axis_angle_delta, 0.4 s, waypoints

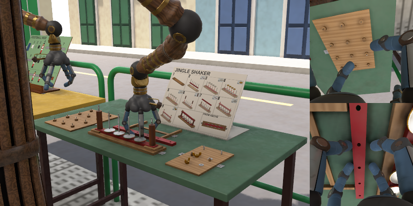R 513 -78 10, 0 0 -100, -70 71 0, 60, tips 0 -40 179, 39 0 179, 0 40 179, -40 0 179. L 424 413 181, 0 0 -100, -57 82 0, 55, tips 0 38 168, 146 0 157, 0 -37 168, -146 0 157. Base. Camera -557 -1135 520, 72 65 -24, 67 -74 -2

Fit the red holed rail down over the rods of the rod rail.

right position: 0.2 0.0 -0.1; rotation: 0.04 0.84 0.54 0.1; gripper: 6.1; thumb: 0.0 0.0 0.0; index: 0.0 0.0 0.0; middle: 0.0 0.1 0.0; ring: 0.1 0.0 0.0
left position: 0.0 0.0 0.0; rotation: 0.62 0.79 0.03 0.2; gripper: 5.5; thumb: 0.0 -0.1 0.0; index: 0.0 0.0 0.0; middle: 0.0 0.0 0.0; ring: 0.0 0.0 0.0
base: 0.0 0.0 0.0
